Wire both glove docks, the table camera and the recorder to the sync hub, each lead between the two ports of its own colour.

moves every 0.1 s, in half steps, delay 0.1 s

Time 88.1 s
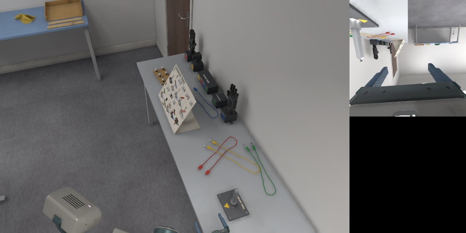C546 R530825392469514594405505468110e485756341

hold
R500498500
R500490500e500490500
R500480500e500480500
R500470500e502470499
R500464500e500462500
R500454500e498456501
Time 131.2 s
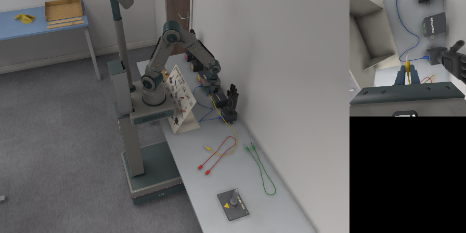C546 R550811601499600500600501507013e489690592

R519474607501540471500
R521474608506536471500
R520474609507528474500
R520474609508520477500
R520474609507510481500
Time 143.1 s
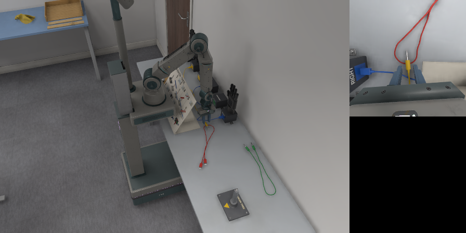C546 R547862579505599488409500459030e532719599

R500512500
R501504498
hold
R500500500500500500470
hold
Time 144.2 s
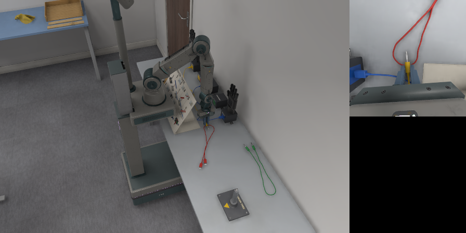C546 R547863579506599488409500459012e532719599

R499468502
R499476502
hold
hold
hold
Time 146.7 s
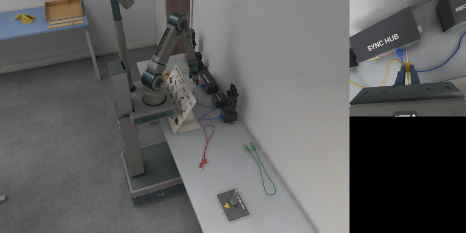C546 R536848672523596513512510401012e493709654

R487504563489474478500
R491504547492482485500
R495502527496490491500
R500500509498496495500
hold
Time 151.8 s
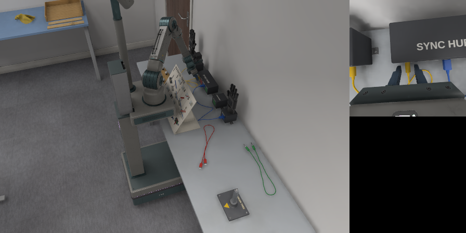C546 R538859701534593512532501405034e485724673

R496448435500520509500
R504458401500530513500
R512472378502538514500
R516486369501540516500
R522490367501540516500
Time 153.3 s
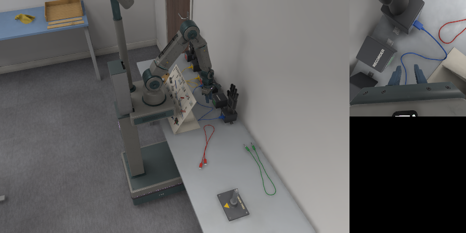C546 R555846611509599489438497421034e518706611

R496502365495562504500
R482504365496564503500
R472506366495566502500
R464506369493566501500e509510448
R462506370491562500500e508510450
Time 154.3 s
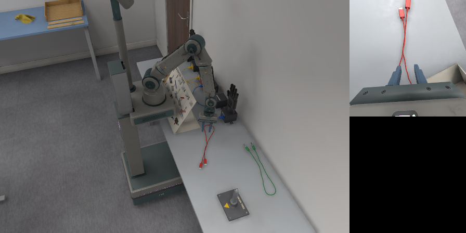C546 R540848542490597477402493516034e523712582

R467502368490520497500
R471502368490514497500
R475502374492508498500
R480504386492502498500
R485506411494500499500
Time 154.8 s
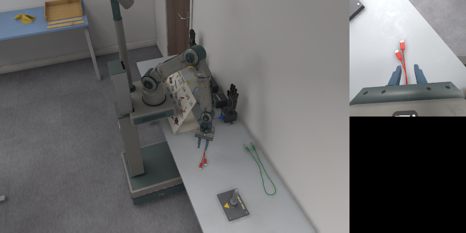C546 R533849508488595471405498531034e521718564

R491504439
R495502466
R497500487498498499500
hold
hold
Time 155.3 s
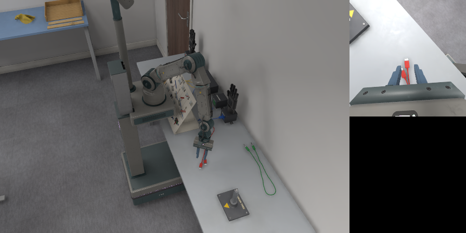C546 R531850497489594469405499530034e520720559

R502502501
R503520499498500499500
R504538497498498499500
R504552497498498499500
R502554496498498499500
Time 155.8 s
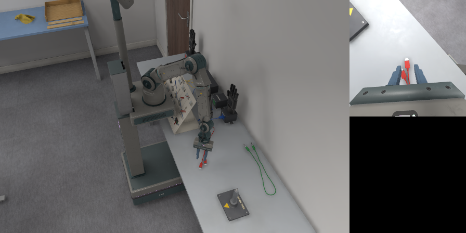C546 R531855497490594468404500529034e524725557

R499550497498498499500
R500542496
R500532496
R499522497
R498510499
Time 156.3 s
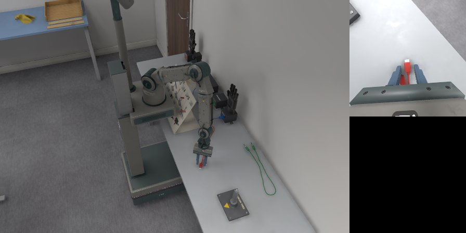C546 R531866496490594467404500528034e528733555

hold
R498502499500500500466
hold
hold
hold
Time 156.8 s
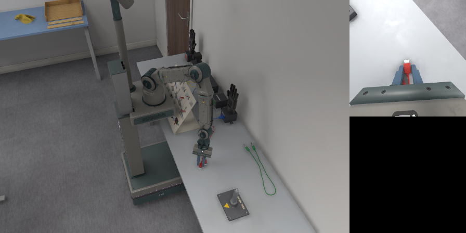C546 R531866496490594467404500528017e528734554

hold
R503494499
R502484501
R501472503
R500466504
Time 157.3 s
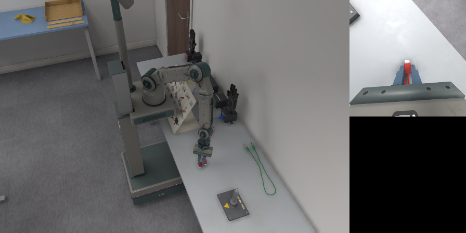C546 R531864496491594467404500529017e527731555

R501476503
hold
hold
R502480505503496499500
R505458516504490500500
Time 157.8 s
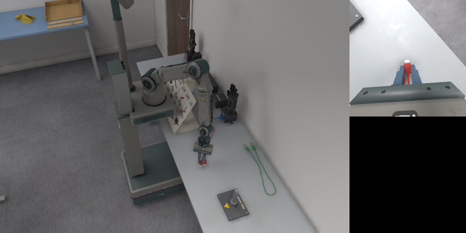C546 R532859497491594467404500527017e525727556

R512438538510478498500e445436503
R518432561516466499500e424424499
R522430579520454497500
R526434594522446496500
R529438601521442495500
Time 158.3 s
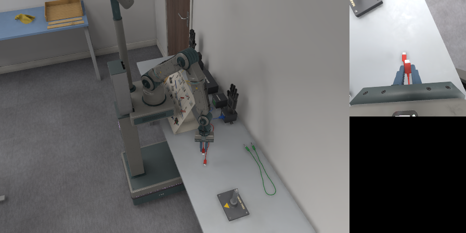C546 R536843513502598479400501495017e507709557

R530442603519440494500
R529444605516440495500
R528446607513442496500
R528448607509442496500
R528450607506444497500
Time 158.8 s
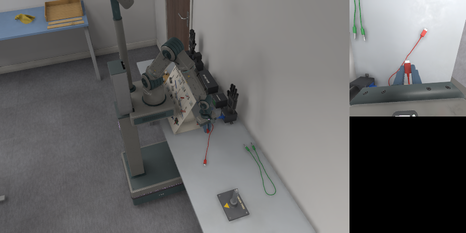C546 R544829540512599495416508446017e490698562

R524450607504446502500
R522452606498450508500
R522456606492454516500e504482554
R517460606488460523500e515488553
R514464604483466529500e530496551
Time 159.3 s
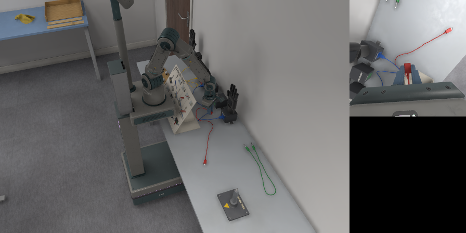C546 R549817567503600495447498415017e489693575

R509468604478470534500e545506548
R506476607474474536500e559514542
R505482608475480532500e567520541
R505490608479484518500e557520543
R504500610486484506500e542516544
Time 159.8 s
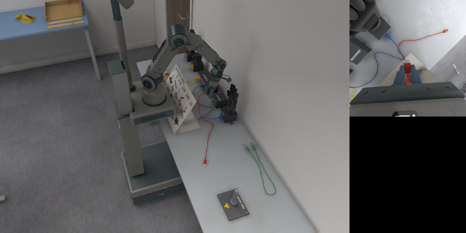C546 R552810594481594473470468410017e502696587

R501508611493484492500e524506546
R502516614501484480500e507500547
R500524613507482470500e497496546
R500530613511480465500
R499538610514478464500
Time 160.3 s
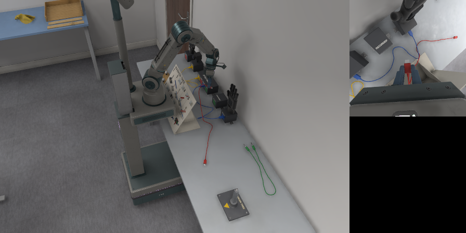C546 R552815624504596471479472406017e505697599

R498544609515476467500
R490552605515474472500
R486558601516472477500e525520560
R483566595515470483500e534530560
R480572591514470489500e539538563
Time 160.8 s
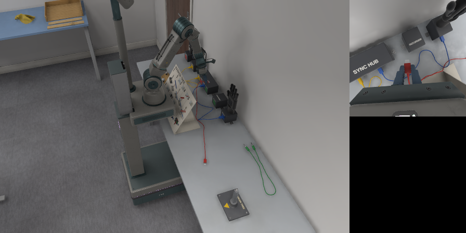C546 R550829651531594489499488401017e510701615

R476576586513468496500e541546564
R474576581513468497500e547552558
R478570569512470499500
R480560555509476500500
R488542537506482501500
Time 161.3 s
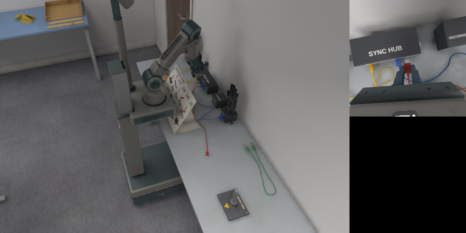C546 R544848671533594507525498403017e521714629

R492524520504488500500
R497510510
hold
R500500500
hold
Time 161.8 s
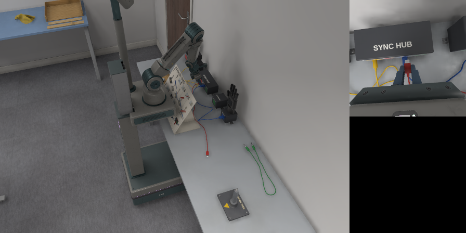C546 R543852674533594510530500405017e524717630

R499500502
R494508515
R492518529
R488526541
R485528546500498500500
R485528546
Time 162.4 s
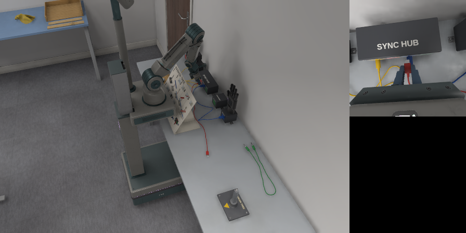C546 R541856680532594510530500405017e526723636

R489526544500498500500
R498518530
R509510518
R515504510
R519500507
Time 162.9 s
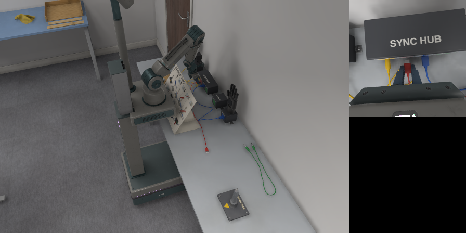C546 R540861688532594510531500405017e528728642

R520500506501500498500
R524500506502500496500
R528498508503500495500
R531498509504500493500
R532498508
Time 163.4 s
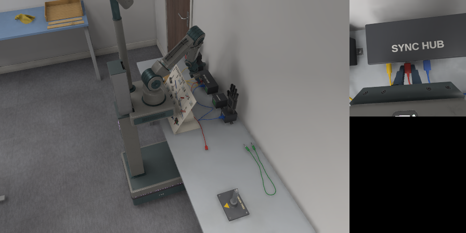C546 R542861689532594511532500405017e528729641

hold
R513498500500502496500
R504500497499502497500
R496500495500502500500
R492500494499502502500
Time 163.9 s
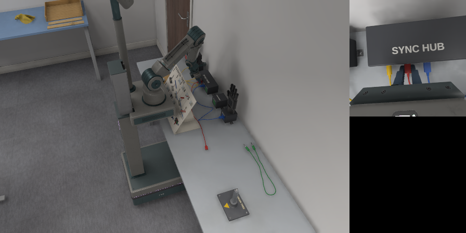C546 R543861690532594512532501405017e528728641

R492500494
R492500494
hold
hold
R498498499500500500500 B500500500
hold
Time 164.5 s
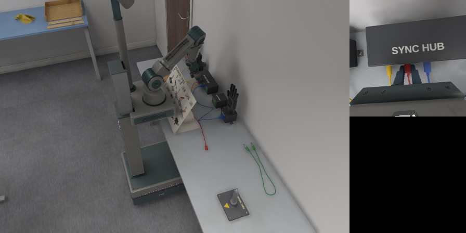C546 R543861690532594512532501405017e528729641

hold
hold
R500500500
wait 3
R500500500500500500517
hold
hold
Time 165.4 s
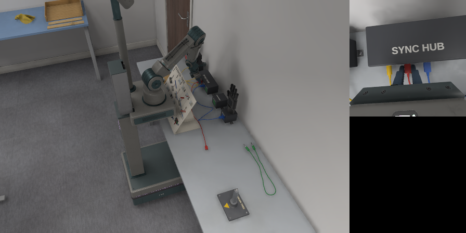C546 R543861690532594511532501405034e528729641

hold
R498494499
R492474494499500502500
R487452482499504502500
R495436453500512504500
R507436420503524508500
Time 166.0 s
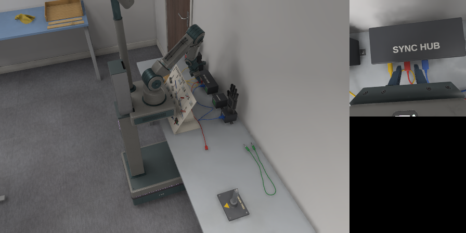C546 R541854687532594511530501405034e524720637

R521448389505534512500
R526464372504542513500
R529478364503548515500
R529486362502550517500
R525492360502552519500
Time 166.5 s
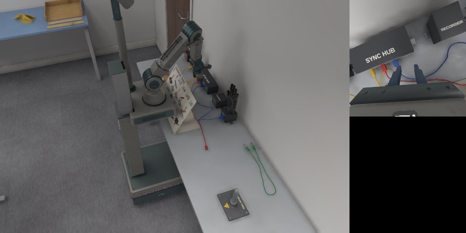C546 R547843657523597504494506400034e520708614

R523494359499556520500e506494397
R521500360494556520500e508504396
R517504358493554519500e505506408
R512506358491550513500e496504424
R509506356489546508500e491500439
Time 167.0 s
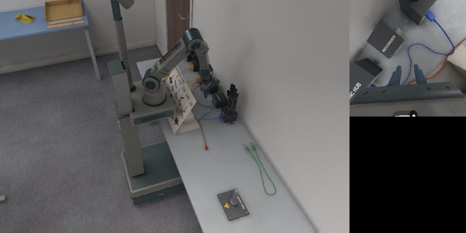C546 R552843620507600494447498415034e520707590

R506508357488540501500e488498453
R504508356487534495500e485496463
R497508357486532493500
R492508359487532491500
R486510358487534491500
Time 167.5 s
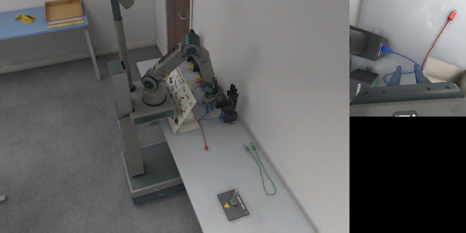C546 R552845582504598482422492438034e517707580

R481510358487536491500e498504481
R474510358486542488500e504508479
R468512362486546488500e509512482
R466512374488548489500
R469510390489544490500
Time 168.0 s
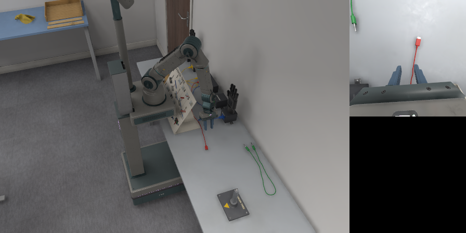C546 R545848546504595470404495472034e518709575

R477508418490534493500
R484506449494522495500
R494502477
R499500493498502499500
hold
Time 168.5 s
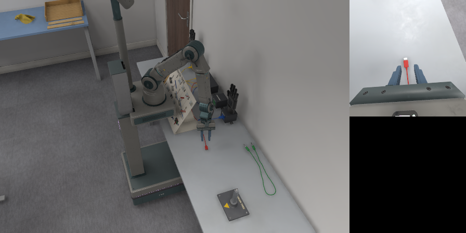C546 R541850531502593464400499494034e520712573

hold
R502518501e513514496
R504538500498498499500e523530478
R509554500498496499500e520540456
R507556499498496499500e512544438
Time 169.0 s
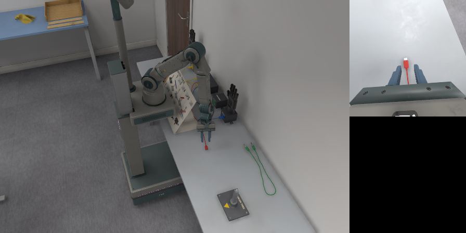C546 R541855531502593463400499493034e524717569

R505550498498498499500e503542434
R505540496e497536440
R503530495e496528455
R500522496e496520469
hold
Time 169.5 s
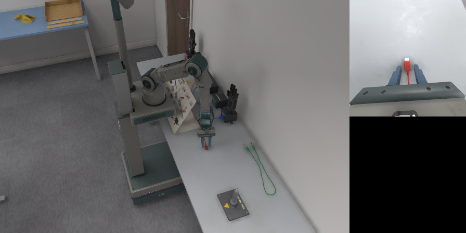C546 R543866530503593462400500491034e524726556

R500504500
hold
R500502500500500500466
hold
hold
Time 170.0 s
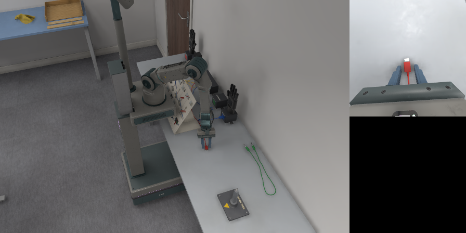C546 R542867530502592462400499492019e524726555

hold
R502500501
R502492501e491494495
R501482503e483486494
R499472502e478476495
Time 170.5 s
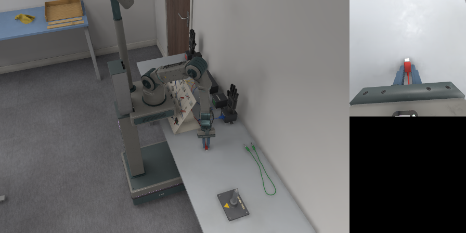C546 R543866530503593462400500491017e522725555

R498468504
R501478503
hold
R500498500
hold
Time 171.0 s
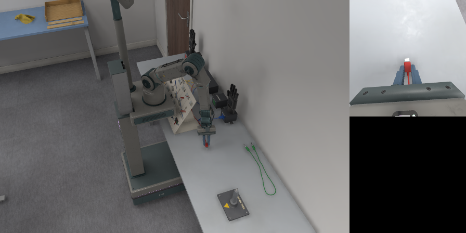C546 R543861531503593462400500491017e520721556

hold
R502480501500496500500
R506456501502490501500
R513428500505478503500
R521410502507466504500
